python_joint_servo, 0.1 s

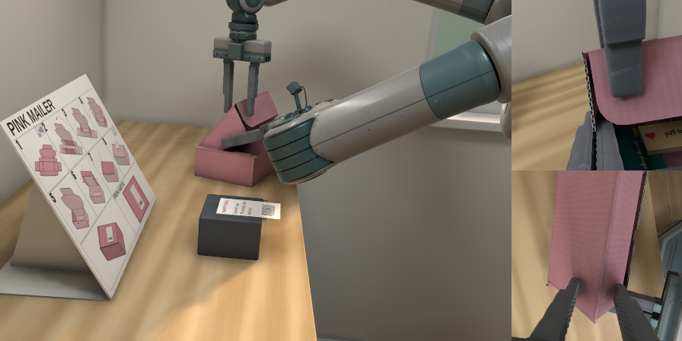R joints 105 7 -119 68 -64 72 -38, 708 -19 176, -2 0 -100, -100 -1 2, 47. L joints 59 19 -88 106 -9 -87 88, 716 12 100, 93 0 -38, 0 -100 -1, 2. Torso joints 798. Base. Camera 153 1226 475, 35 -88 -31, -92 -39 8
right.servo_j([1.831, 0.115, -2.076, 1.179, -1.120, 1.265, -0.662])
right.gripper.move(0.047)
left.servo_j([1.025, 0.326, -1.545, 1.849, -0.154, -1.523, 1.541])
left.gripper.move(0.002)
torso.move(0.798)
base.move(0.000, 0.000, 0.000)

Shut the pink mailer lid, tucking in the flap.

right.servo_j([1.895, 0.150, -2.146, 1.397, -1.303, 1.060, -0.451])
right.gripper.move(0.037)
left.servo_j([1.027, 0.325, -1.537, 1.848, -0.133, -1.525, 1.536])
left.gripper.move(0.000)
base.move(0.000, 0.000, -0.001)
